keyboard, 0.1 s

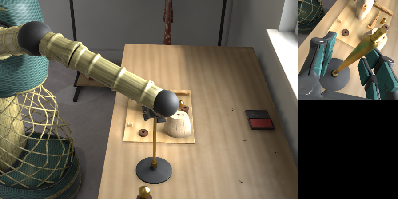R 28 921 1198, -14 69 71, 98 -2 21, 50. Base. Camera 1220, 1 58 81, 100 -1 0

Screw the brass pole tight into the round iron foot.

> a1 r6 k2 q8 l1
